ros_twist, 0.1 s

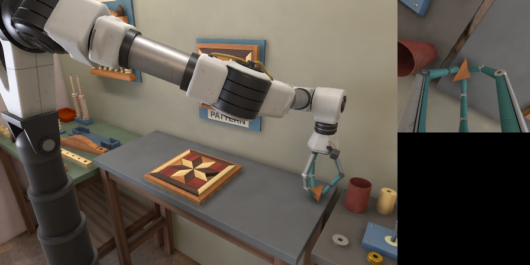R 544 -610 30, 0 0 -100, -10 99 0, 29, tips 0 -21 199, 17 10 199, -19 11 199. Base. Camera -253 -787 563, 71 58 -40, 62 -78 -4

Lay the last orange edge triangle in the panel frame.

twist: {linear: {x: -0.065, y: 0.160, z: 0.071}, angular: {x: 0.00, y: -0.01, z: -0.08}}
gripper: {position: 0.014}
thumb: {thumb_x: 0.000, thumb_y: 0.000, thumb_z: 0.000}
index: {index_x: 0.000, index_y: 0.000, index_z: 0.000}
middle: {middle_x: 0.000, middle_y: 0.000, middle_z: 0.000}
cmd_vel: {linear: {x: 0.000, y: 0.000}, angular: {z: 0.00}}
